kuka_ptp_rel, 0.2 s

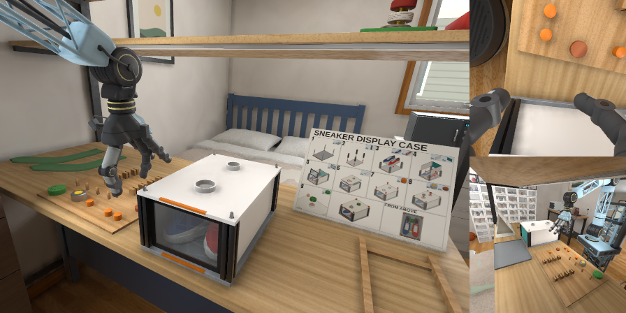R joints -24 -3 -13 122 1 57 -12, 513 93 155, 7 4 -100, 92 39 8, 75, tips 0 -57 176, 30 123 158, 0 42 178, -30 122 159. Torso joints 271. Base. Camera 240 -482 421, 73 61 -31, 65 -76 6

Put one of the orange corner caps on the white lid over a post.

PTP_REL {A1 -1.98, A2 1.59, A3 2.54, A4 2.33, A5 -0.01, A6 -3.76, A7 2.10}
GRIP(56.4)
SET_thumb({thumb_x 0.0, thumb_y 5.4, thumb_z 0.0})
SET_middle({middle_x 0.0, middle_y -6.7, middle_z 0.1})
